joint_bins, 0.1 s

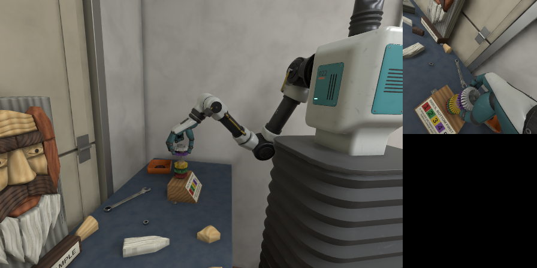R joints 9 19 125 18 -95 8, 443 -284 1025, 0 0 -100, 100 6 0, 48, tips 15 15 124, 24 78 125, 6 79 125, -10 42 56, -22 42 51. Torso joints 449. Base. Camera 494 480 1275, -17 -96 -23, -99 16 4

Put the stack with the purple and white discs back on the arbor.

126 127 127 127 130 127 90 128 128 128 128 128 128 128 128 128 128 128 128 128 128 128 128 128 128 128
